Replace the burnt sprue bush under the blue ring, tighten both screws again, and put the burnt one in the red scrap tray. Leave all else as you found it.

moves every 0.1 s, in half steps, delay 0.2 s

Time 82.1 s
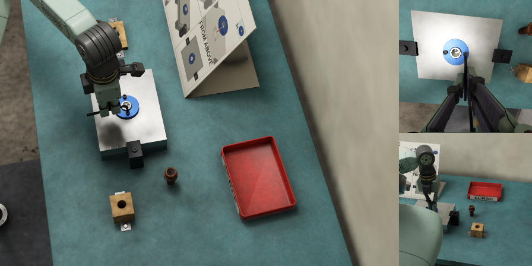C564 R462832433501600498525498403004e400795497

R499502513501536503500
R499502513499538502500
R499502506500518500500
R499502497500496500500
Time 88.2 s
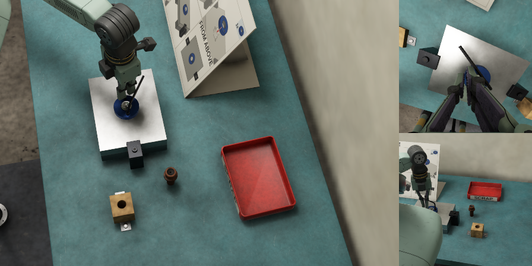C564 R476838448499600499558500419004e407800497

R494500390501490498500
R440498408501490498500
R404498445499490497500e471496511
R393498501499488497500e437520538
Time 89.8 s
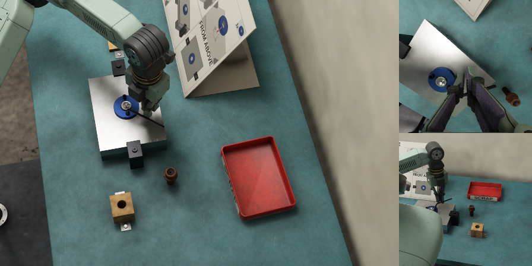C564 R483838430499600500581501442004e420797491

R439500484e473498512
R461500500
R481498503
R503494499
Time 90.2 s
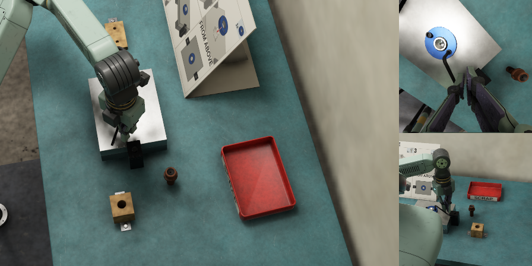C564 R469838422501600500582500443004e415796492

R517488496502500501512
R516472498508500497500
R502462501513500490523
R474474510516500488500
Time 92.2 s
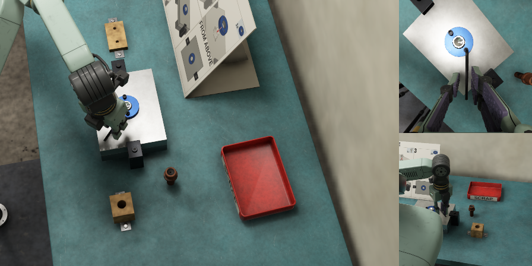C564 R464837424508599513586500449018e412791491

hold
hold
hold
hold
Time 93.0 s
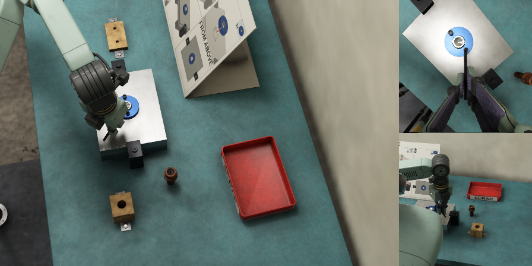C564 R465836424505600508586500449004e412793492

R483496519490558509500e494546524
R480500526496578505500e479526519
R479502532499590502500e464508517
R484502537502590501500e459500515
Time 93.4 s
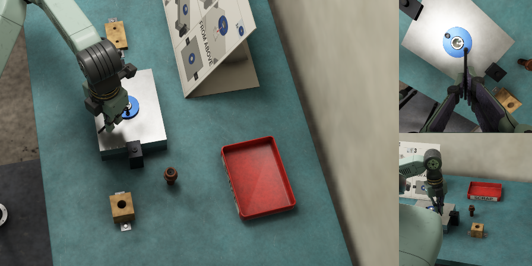C564 R462835428501600500565499424004e409802497

R490502537502590501500e460498511
R496502538502590501500e464496508
R504500537502588501500e473496506
R510500537502590501500e481498505
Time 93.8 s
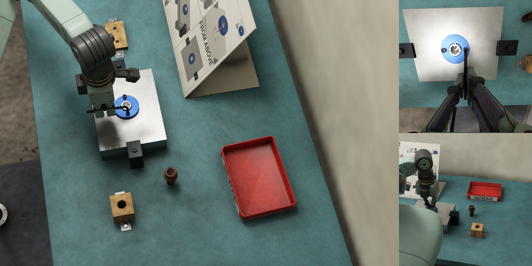C564 R459835436501600499494499400004e400802500

R517500536502592501500e488498501
R523500532502590501500e496496500
R529500528503592499500e507502499
R533502523501594498500e512498497
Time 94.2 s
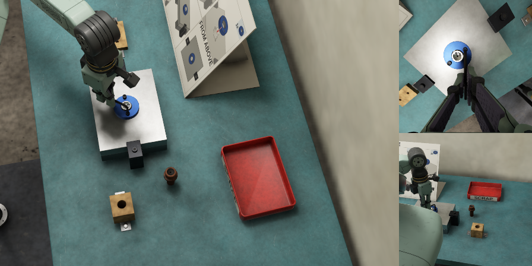C564 R462835444500600499433499426004e397802501

R537500516501592498500e518496495
R541500511501594498500e525496493
R542500503502594496500e530500491
R541500496502592496500e533498489
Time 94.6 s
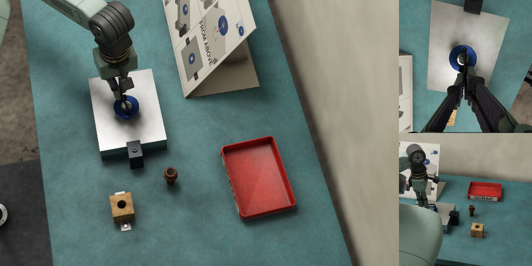C564 R469835448499600499401498485004e401802500

R542500488502594496500e542508490
R543500482501596498500e541498487
R540500474499596497500e541500485
R535500470497592497500e537502486
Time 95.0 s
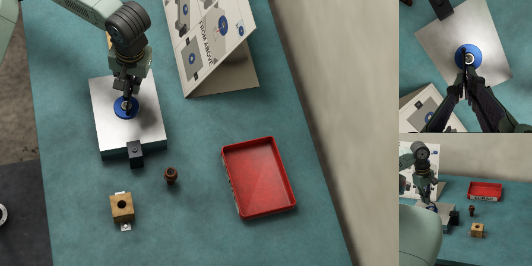C564 R476836448499600500409499542005e409801498

R526500470497574497500e523494488
R518500473497552497500e517494490
R512500479497528497500
R509500484497514497500
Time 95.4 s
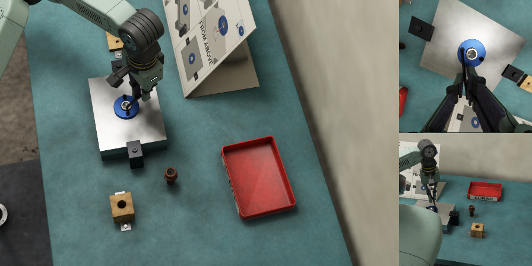C564 R481835444498600501446498584007e413800495

hold
hold
R503500493497488497500
R499500497497472497500
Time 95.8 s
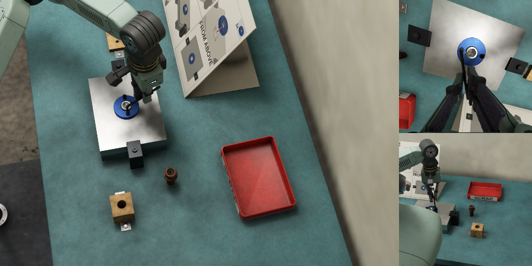C564 R482835443499600501452498587008e414800495

R494500504498464499500
R490498507500464500500
R492494503500478500500
R496490500498494499500
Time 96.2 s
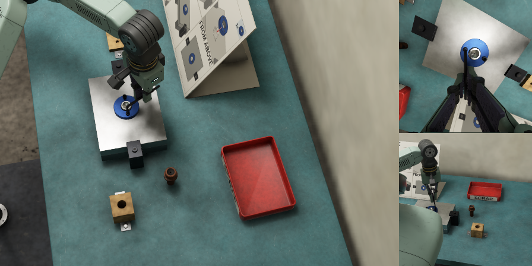C564 R481836444500600500433500574004e410798495

R498486499
R497484501500496500500
R490490507500478500500
R480496515500456500500
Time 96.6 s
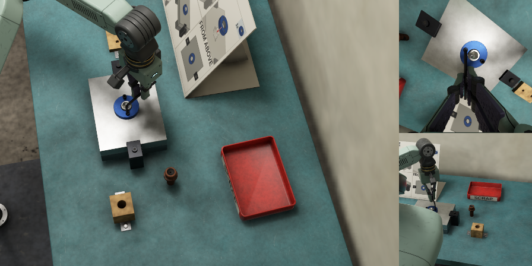C564 R480833444500600500429500570004e409797495

R469498521500432500500
R461496524500414500500e446480504
R460496522499410502500e449488506
R459498515499410502500e455498508
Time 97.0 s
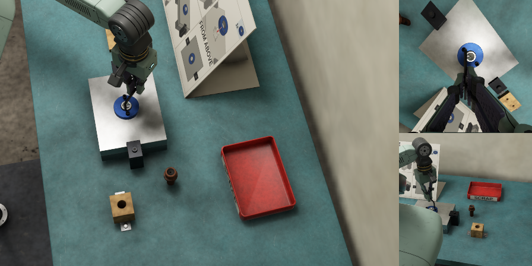C564 R475832448500600500407500536004e399793496

R457500509499408502500e456496507
R457500503500408500500e464504508
R460500496500408500500e474510508
R463500490499406502500e481508505
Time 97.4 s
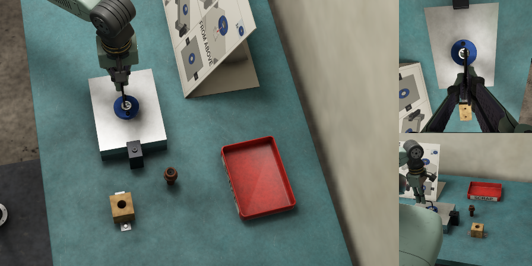C564 R466832451500600500405500468004e390792498

R469500486499408502500e484502502
R474500480499406502500e493504501
R479500478499406502500e500502500
R484500476500408500500e502494496
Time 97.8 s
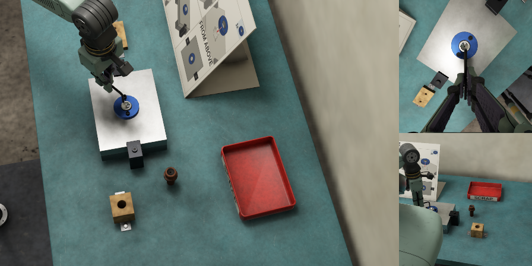C564 R458832448501600500449500414004e386794499

R491500476500418500500e505494498
R495500481500430500500e513502499
R499498487499452502500e516510503
R500498491499472502500e508504501
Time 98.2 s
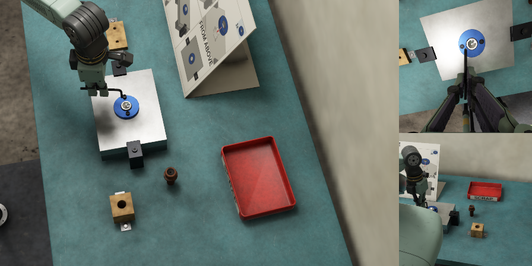C564 R455832443500600500512500401004e387793498

R498500495500486500500e500498500
hold
hold
hold
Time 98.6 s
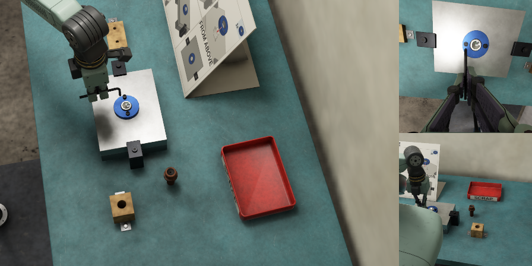C564 R455832442500600500531500405004e388793498

R505502502
R510504502502502501500
R512504503
R510504502503502499500
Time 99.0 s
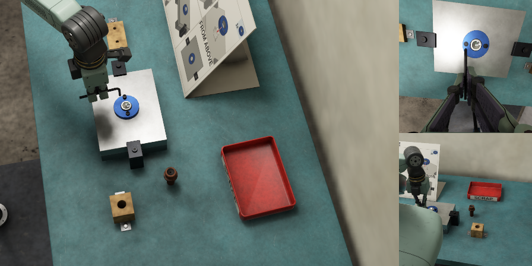C564 R456832442499600500530501405004e389793498

R505504502
R502504501
R500506500
R500506500500502500500
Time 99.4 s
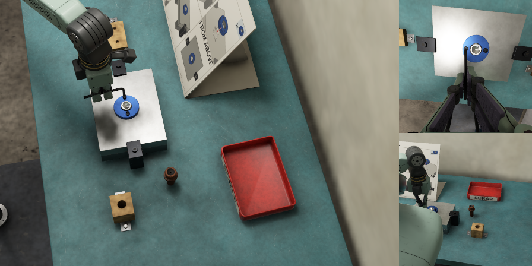C564 R457833442500600502529502404004e390793498

R499506502500506500500
R498506505500512500500
R498506510500522500500
R498504514499530502500
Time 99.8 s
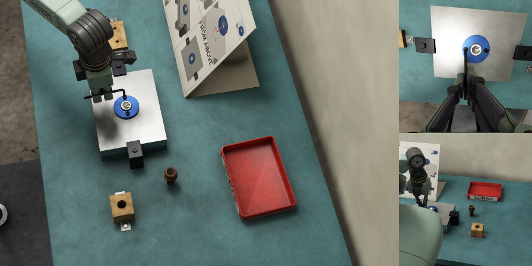C564 R457834443500600502526502403004e390795499

R497502516499536502500
R499502517499538502500
R499502506502518501500
R499502497502496501500
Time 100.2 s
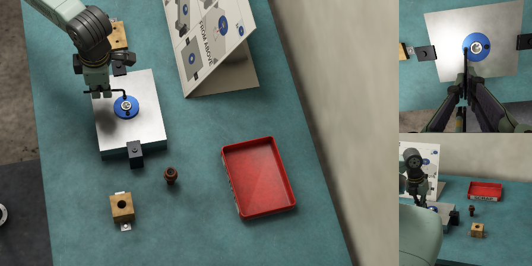C564 R457835446501600501502501400004e391801502

R500502496501490503500
R501502498499496502500
R500502500
hold
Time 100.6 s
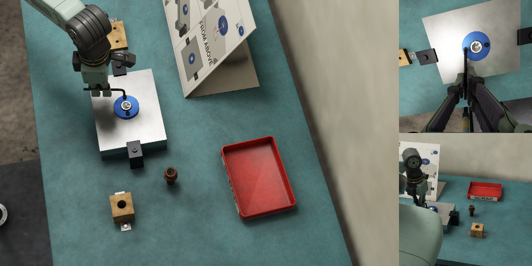C564 R457835446500600502501502400004e391800501

R500502500499500502520
hold
hold
hold
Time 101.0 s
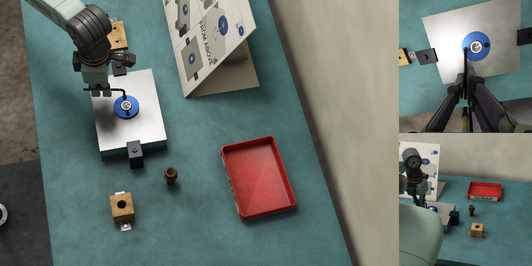C564 R457835446500600501501501400008e391801501

hold
hold
R500496500
R500480500
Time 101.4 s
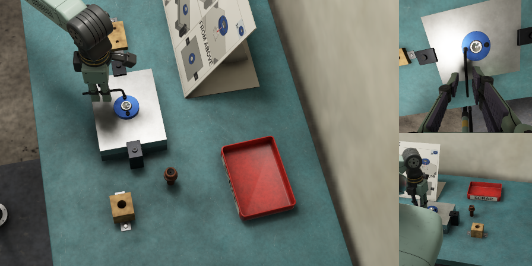C564 R457835446500600501501501400026e391801501

R502466496498500499489
R508474477
R516492459498500499481
R517508451
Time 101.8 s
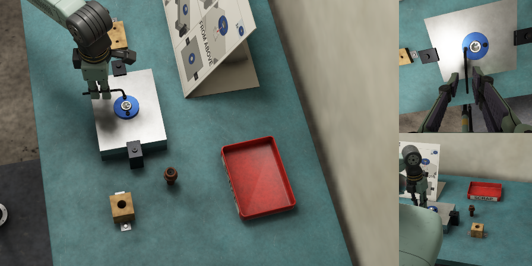C564 R457830444500600500501500400021e392798500

R513518455
R507534475
R502544490
R501530498
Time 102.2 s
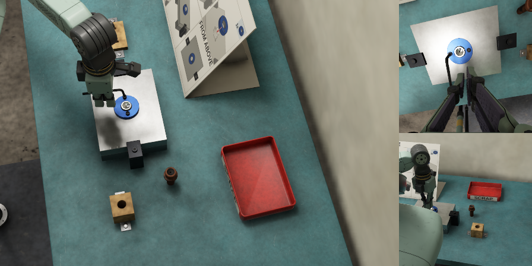C564 R460833435500600500501500400004e399796498

R500510500
R500500500500500500500
hold
R497500503
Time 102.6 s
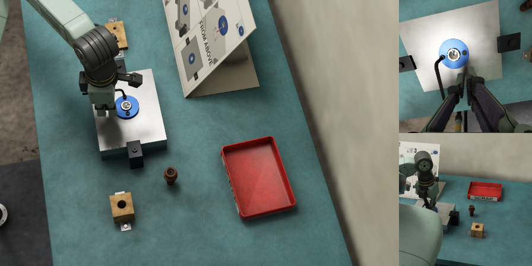C564 R460838435500600500501500400004e399797498

R485500520
R475500541
R483500578500496500500
R504500605499494502500e439518515
R548500593499492502500e478492499
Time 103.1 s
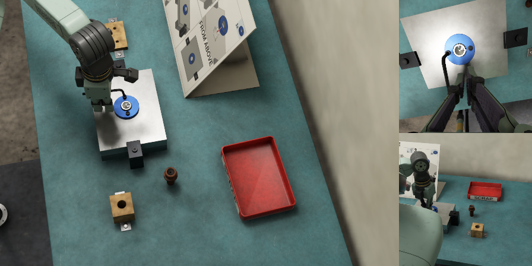C564 R457838445501600500502500400004e390801502

R587500565502490501500e535482489
R607502515502490501500
R606500464503490499500e608488473
R574500417503490497500e599488469
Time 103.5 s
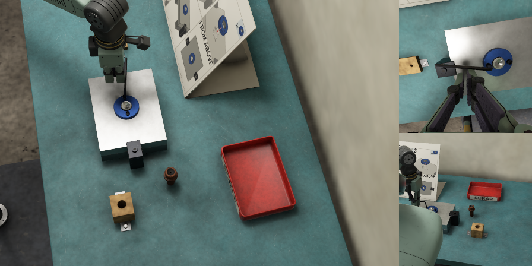C564 R472838458499600499509499400004e395799500

R529500390501490498500
R471498391501490498500
R423498416501488498500
R397498466499488497500
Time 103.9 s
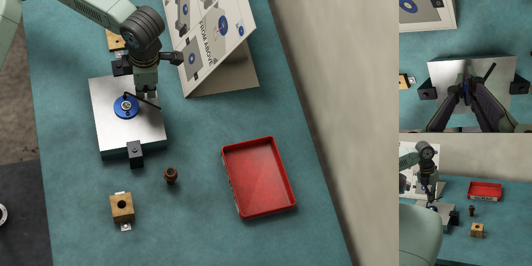C564 R481838441499600500516500401004e410795494

R392500518498490499500
R416500568499490502500
R456500601499488502500
R510500607499488502500
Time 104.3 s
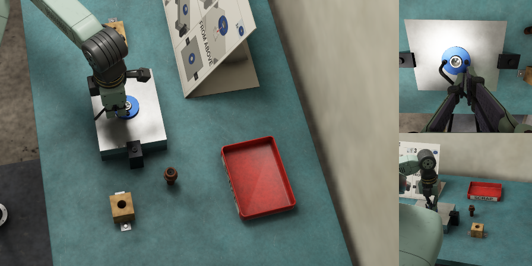C564 R460838438501600501524500403004e392796499

R560500592499490502500e512522507
R596502549501490503500e569502493
R611502501502490501500
R594500445503490499500
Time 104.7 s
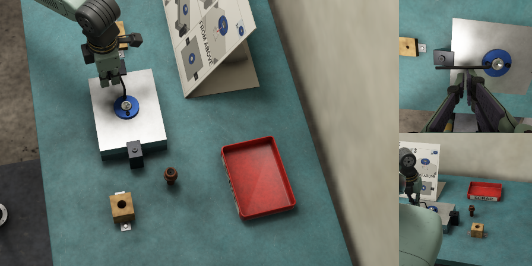C564 R465838458500600499532499405004e392801501

R562500405503488499500
R507498390501488498500
R455500399501490498500e515486487
R414498438501490498500e472500509
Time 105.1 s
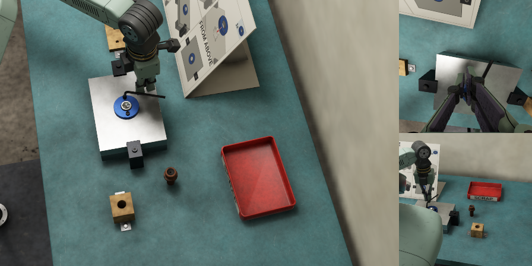C564 R482838445499600500540500408004e409794494

R391498480498490499500e432506525
R401500537497490501500e403520536
R425500581499488502500e397534535
R476500605499488502500e423536525
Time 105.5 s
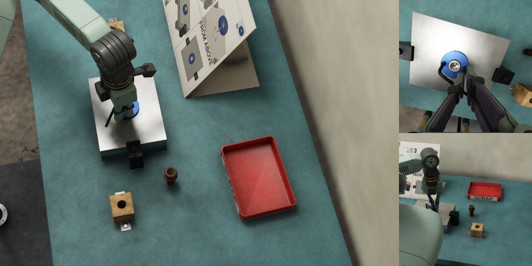C564 R463838435501600501547500412004e396796498

R528500606499490502500
R574502576499490502500
R605502540501490503500
R605500481502490501500
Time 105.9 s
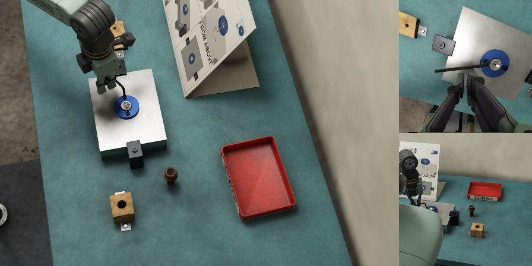C564 R464838458501600499555499417004e389801502

R589500432503488499500
R543500399503490499500
R493500388501490498500
R439498410501488498500e495480491
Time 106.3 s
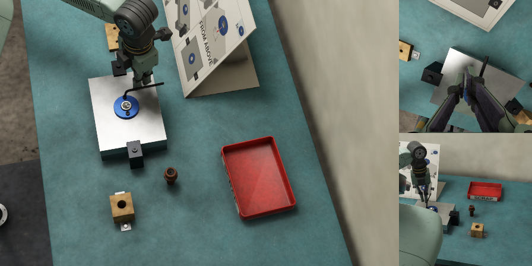C564 R482838446499600500562501421004e408796495

R403498446501488498500e460502515
R394500502498490499500e426522535
R404500554497490501500e399532541
R442500592497490501500e401538535
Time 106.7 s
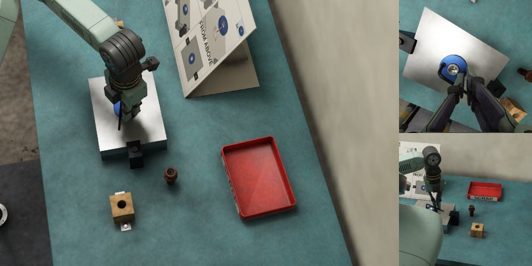C564 R467838433501600501567500426004e401795497

R488500611499490502500e432538525
R544500598498490504500
R586500568501488503500
R607502519502488501500
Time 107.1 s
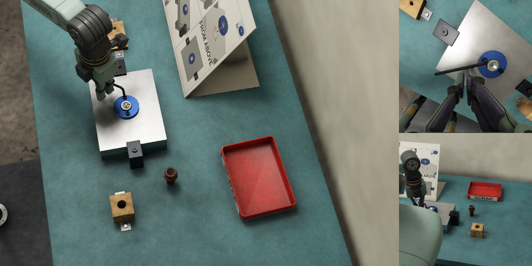C564 R458838453501600500573499431004e387802502

R607502466503490499500
R575500419503490499500e598484467
R529498395503490499500e576490470
R474498397501492498500e532486481
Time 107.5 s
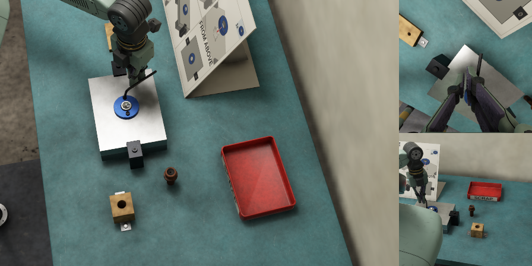C564 R480838453499600500578500438004e407799497

R432498417499494497500
R425500452
R439500484
R462500501
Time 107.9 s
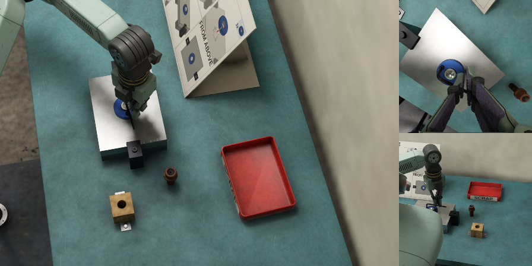C564 R472838433500600501582500442004e408796495

R483498504499500502500
R503494499
R517486496500500500512
R516472498506500496500
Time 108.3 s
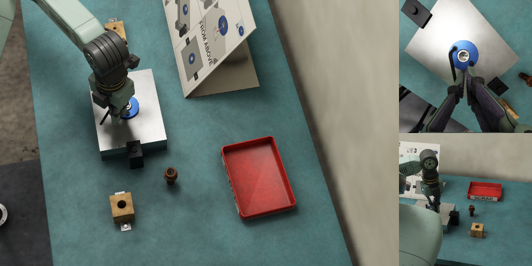C564 R466837432500600500582500442004e405795496

R501464503513500490523
R474474510516500488500
R454492519516500489500
R467498516511500494500
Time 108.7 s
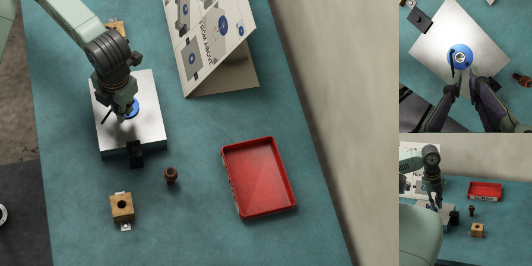C564 R467832432505600506582499442023e403790494

R489500506
hold
hold
R503514497497492501500
